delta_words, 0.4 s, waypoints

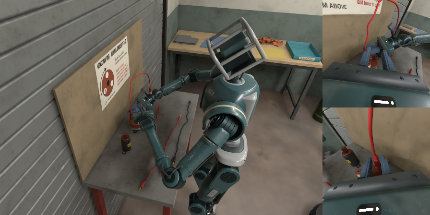R -172 886 1144, -78 30 -55, -58 -1 81, 24. L -110 801 1059, -26 22 94, 96 0 27, 32. Base. Camera 1012, 1 60 80, 100 -2 0

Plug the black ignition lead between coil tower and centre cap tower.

R right 15 away 10 tipright 1 open 36 L down 1 tipaway 0 B500500500
